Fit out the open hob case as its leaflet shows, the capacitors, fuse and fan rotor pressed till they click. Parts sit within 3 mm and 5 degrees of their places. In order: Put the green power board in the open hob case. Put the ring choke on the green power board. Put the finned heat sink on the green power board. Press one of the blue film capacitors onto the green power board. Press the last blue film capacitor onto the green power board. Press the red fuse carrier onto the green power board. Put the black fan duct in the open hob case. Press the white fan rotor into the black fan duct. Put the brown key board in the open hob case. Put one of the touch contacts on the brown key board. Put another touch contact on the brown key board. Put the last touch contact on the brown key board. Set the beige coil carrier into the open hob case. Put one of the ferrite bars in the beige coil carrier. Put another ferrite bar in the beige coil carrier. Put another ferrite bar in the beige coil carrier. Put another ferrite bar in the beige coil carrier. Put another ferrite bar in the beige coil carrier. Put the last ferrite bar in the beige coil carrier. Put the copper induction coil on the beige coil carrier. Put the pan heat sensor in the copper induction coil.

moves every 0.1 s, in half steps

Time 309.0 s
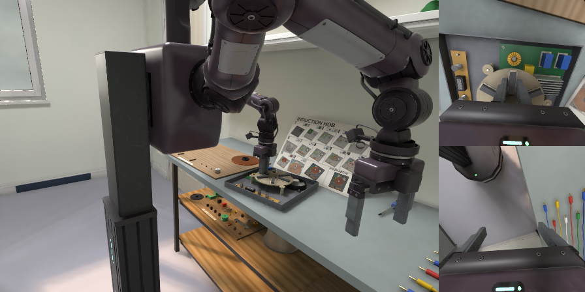C515 R578563352500600500594500535110e512471326 L554601512500600501570500571020e494503544

hold
hold
L497480510
L494466526500502500500e490470507
L486474567500506500500e474460519
L476494606500508500536e456476532
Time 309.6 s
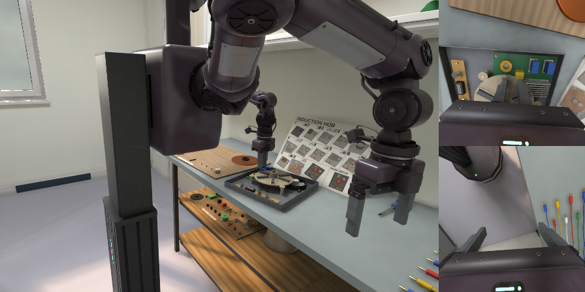C515 R578564352500600500594500535110e511472326 L552596522500600501572500569020e491498546

L474502628499510498500e450486533
L472506636499510498500
L471506634500510500500
L473506633500510500500
L474508628500510500500
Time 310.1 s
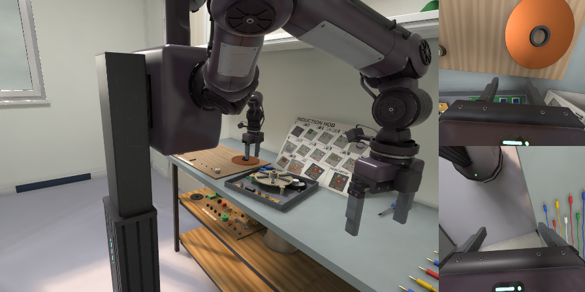C515 R578563353500600500594500535110e511472326 L545598559500600500578500562056e479497554

L475510619500510500500e497506502
L479512601502508499500e501510502
L482510582502506499500e504524499
L485510558
L490508537500502500500
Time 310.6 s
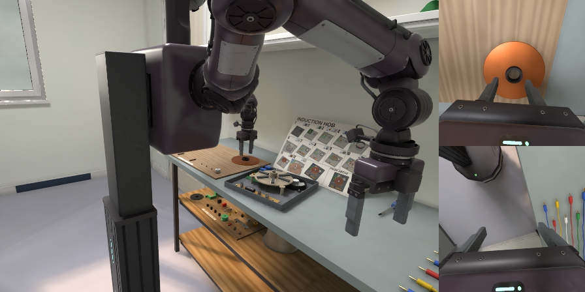C515 R578563353500600500594500535110e512472326 L541602582500600500582500558056e478501555

hold
L497500502
hold
hold
L497514500
L500530500
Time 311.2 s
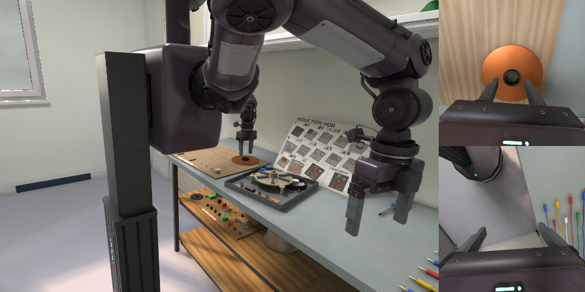C515 R578563352500600500594500535110e512472326 L541602583500600500582500557056e479502554

L499532498
L499524498
L497514500
L497504500
hold
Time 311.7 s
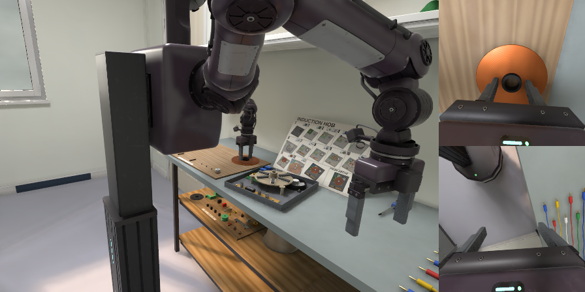C515 R578563352500600500594500535110e512472326 L541609583500600500582500557056e480505553

L497498500500500500481
hold
hold
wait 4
L497500500502500499494
hold
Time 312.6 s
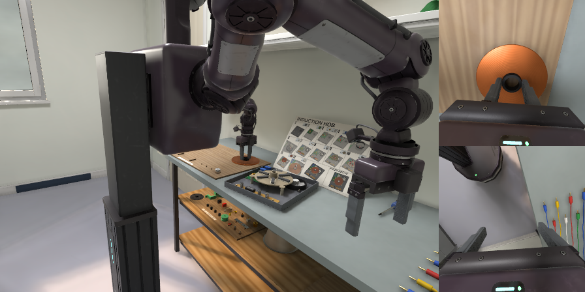C515 R578563353500600500594500535110e512472326 L541609583500600500582500557042e480505553

hold
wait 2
L500480490
L504462475
L516454439499500498500
L525458398498500497500
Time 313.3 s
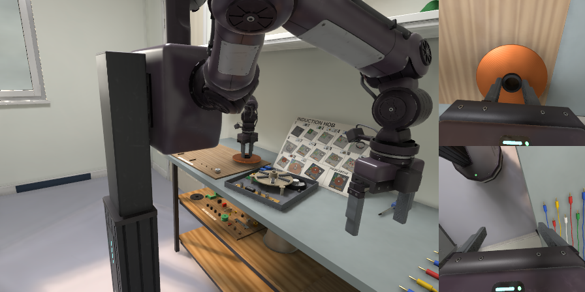C515 R578563353500600500594500535110e511472326 L543603576500600500582500557041e478502555

L532462376e508478494
L534464369499500498500e519478489
L534466367499500498500e528486485
L534466369498500497500e533492481
L532468371e543492474
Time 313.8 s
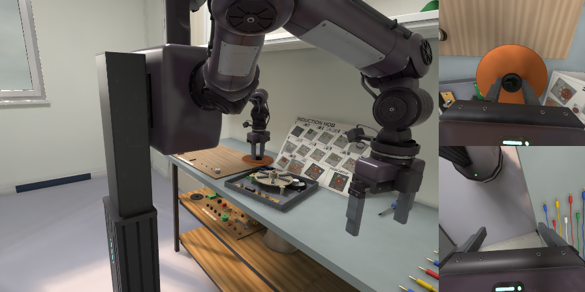C515 R578563352500600500594500534110e511472326 L553594541503600500582498557041e482497552

L531468372498502497500e550492467
L530468375e552492463
L529474383498500497500e551500461
L524492404e546506462
L516512429e538514468
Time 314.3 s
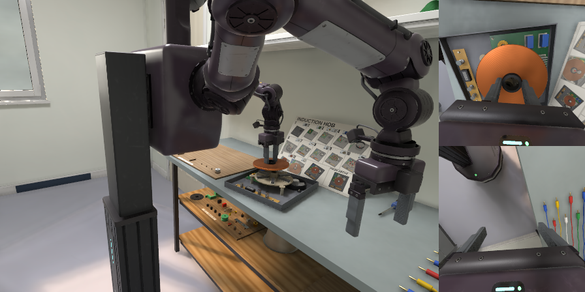C515 R578563352500600500594500535110e511472326 L561588509505600498582497557041e495496542

L507524463e527514476
L502526486e513514488
L497516500
hold
hold
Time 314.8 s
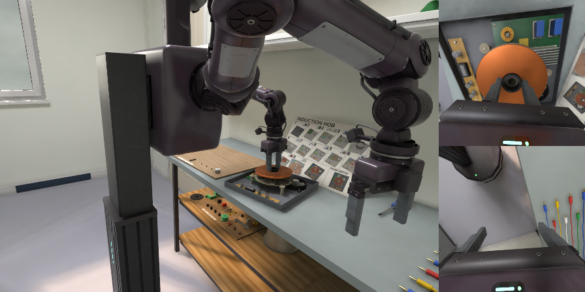C515 R578563353500600500594500535110e511472326 L563593504505600498582497557041e499499540

hold
L497494500499500498500
hold
L498498501
L498502501
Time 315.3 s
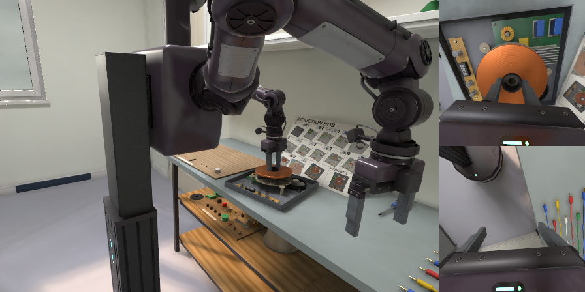C515 R578563352500600500594500534110e511472326 L563593504506600497582497557041e498499540

L499502498
L502500499
L502500499502500503500
L497500500503500508500
L497504500502500506500
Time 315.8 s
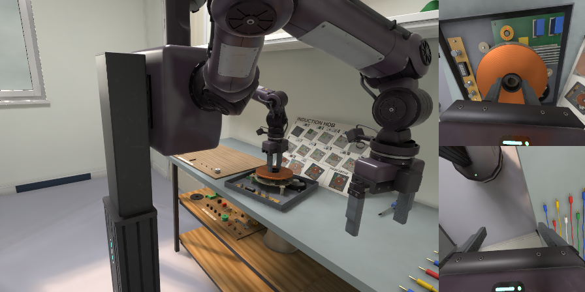C515 R578563352500600500594500535110e511472326 L563594503503600499582499557041e501499537

L496508501502500503500
L496512501
L496512501501500502500
hold
hold
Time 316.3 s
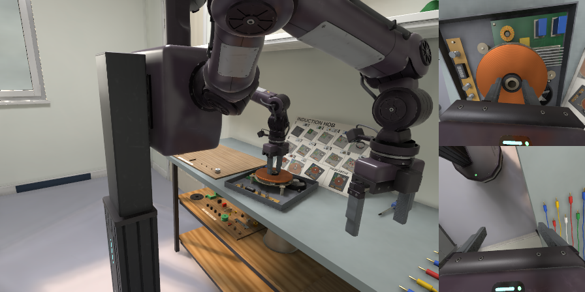C515 R578563352500600500594500535110e511472326 L563597503500600500582500557041e502501536

L496500501500500500510
L496500501500500500507
hold
hold
hold
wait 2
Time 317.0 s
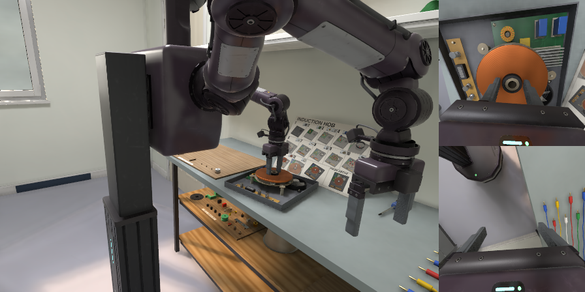C515 R578563352500600500594500535110e511472326 L563597503500600500582500557048e502501536

hold
L492478503e500478497
L481462508e490458507
L447470529e459466539
L407490549500500500492e429484566
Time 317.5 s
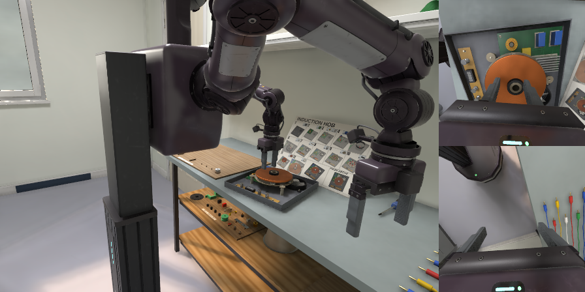C515 R578564352500600500594500535110e511472326 L558592506500600500582500557048e498495540

L387504562e413492570
L381514564
L378518563
L382518563
L387520559e394504537
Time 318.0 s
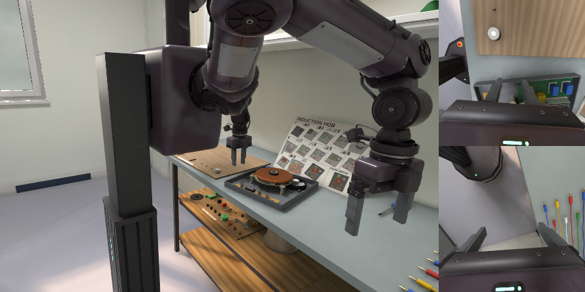C515 R578563353500600500594500535110e511472326 L527596523501600500582500557040e469495558

L392522556
L411522547
L428522537
L450516526
L467510516
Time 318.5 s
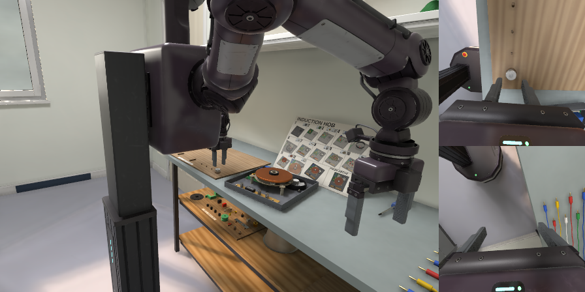C515 R578563353500600500594500535110e512472326 L504602535500600500582500557040e445497562

L481504508
hold
hold
hold
hold
L500512500
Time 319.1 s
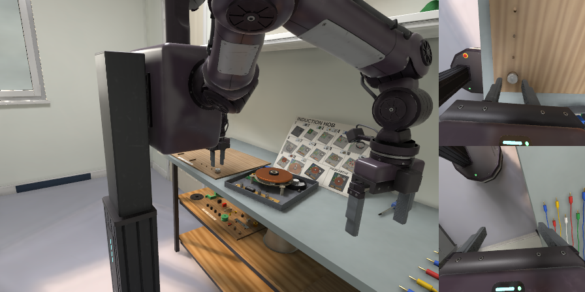C515 R578563353500600500594500535110e512472326 L503602536500600500582500557040e443498562

L501526502
L501528502e513520501
L500522500e506520501
L497512500e503514500
hold
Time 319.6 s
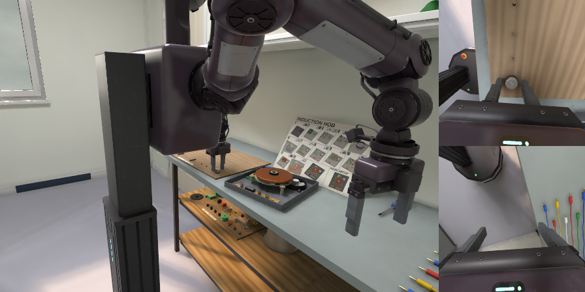C515 R578563353500600500594500535110e512472326 L503608536500600500582500557040e445502562

hold
L497500500500500500483
hold
hold
hold
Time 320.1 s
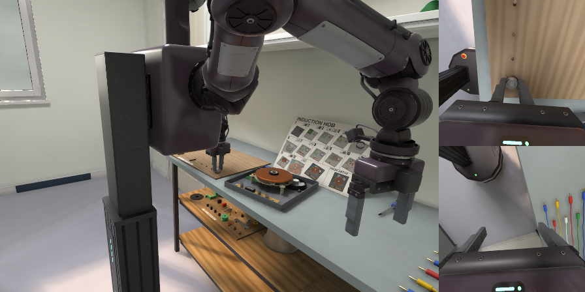C515 R578563353500600500594500535110e512472326 L503608536500600500582500557025e445502562

hold
hold
L503478498
L514458492
L547452473
L580456454
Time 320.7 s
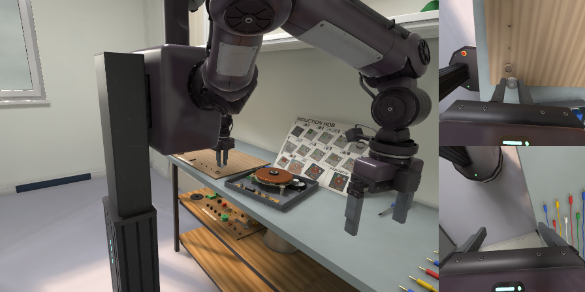C515 R577563353500600500594500534110e512472326 L510600532500600500582500557025e449500562

L604462442e619480481
L615470437e625482469
L616472436e625488454
Re503496500 L614472435e615494447
L608476437e606482438
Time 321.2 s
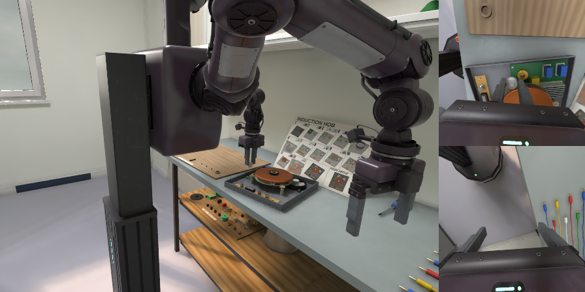C515 R578563352500600500594500535110e511472326 L542592515499600500582501557025e481496552

L601484442e597478430
L589488453e580488433
L571492461
L547496473
L528498485
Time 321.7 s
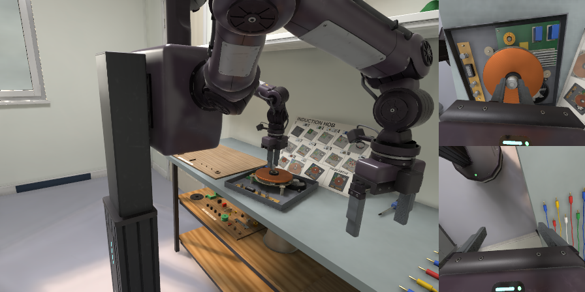C515 R578563352500600500594500535110e511472326 L562590504499600500582501557025e501493537

L513498493
hold
L497498500
hold
hold
L497506502
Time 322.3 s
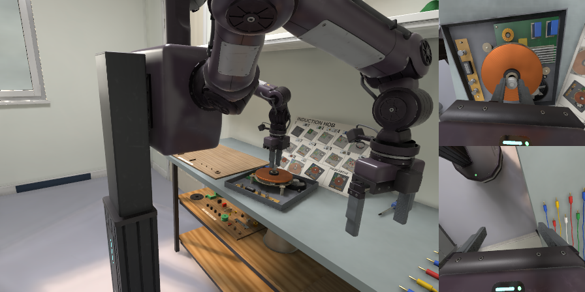C515 R578563352500600500594500535110e511472326 L563590503500600500582500557025e502494535

L497516502
L496518501
L497514500
L497514500
L497512500
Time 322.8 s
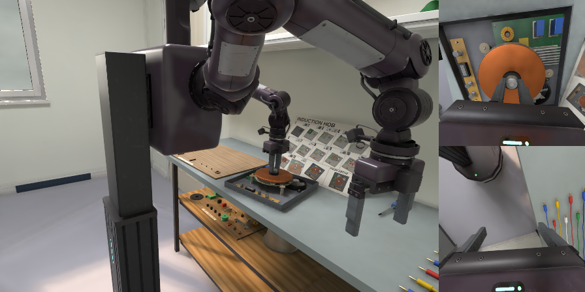C515 R578563352500600500594500535110e511472326 L563595503500600500582500557025e503496535

L496506501
hold
hold
hold
L498500501500500500508
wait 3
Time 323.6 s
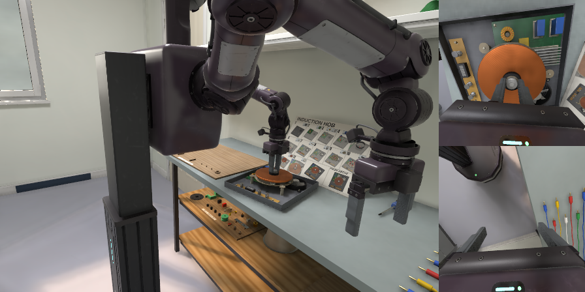C515 R578563352500600500594500535110e511472326 L563595503500600500582500557029e503497535

hold
hold
hold
hold
L493482507500498500500
L490466520500494500500
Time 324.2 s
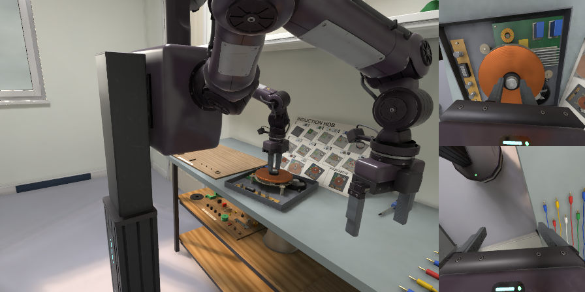C515 R578563352500600500594500535110e511472326 L563593504499600500582500558033e502496535

L477466554500484500500
L464476587500474500540e451484548
L460480612500468500540e443488551
L469484621500466500540e447494543
L490488616500468500540e464496526
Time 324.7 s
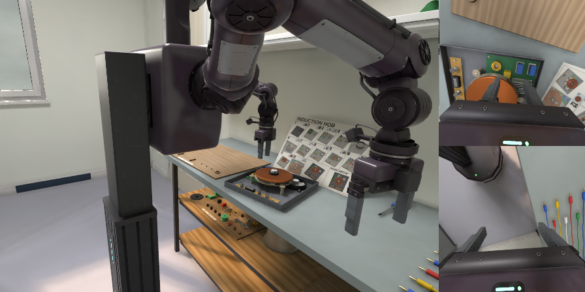C515 R578563353500600500594500535110e511472326 L555587531500600500563500577056e489492547

L508490607500470500540
L517494589500474500540
L514502571502480499532
L507504551502486499500
L502502533502490499500
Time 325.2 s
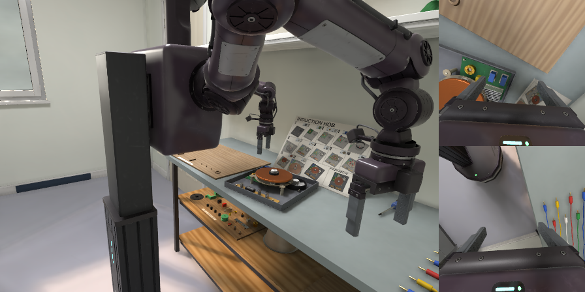C515 R578563352500600500594500535110e511472326 L559587551500600500547500588110e489494548

L499500516
hold
hold
hold
L498500501
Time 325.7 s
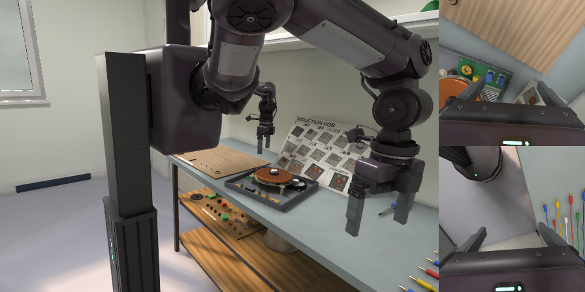C515 R578563352500600500594500535110e511472326 L560587552500600501546499589110e489494547

hold
hold
hold
hold
hold
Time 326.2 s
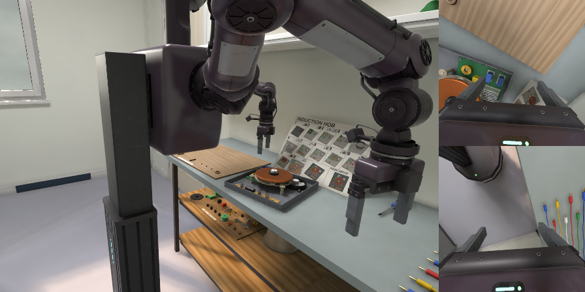C515 R578563352500600500594500535110e511472326 L560587552500600501546499589110e489494547

hold
hold
hold
hold
hold
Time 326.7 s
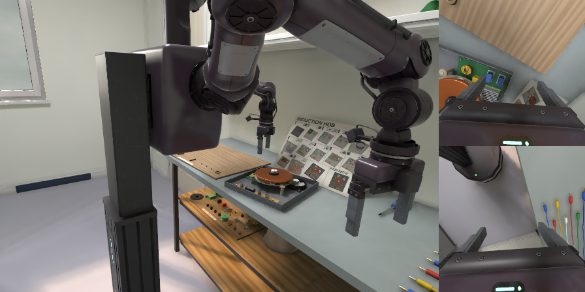C515 R578563352500600500594500535110e511472326 L560587552500600501546499589110e489494547

done
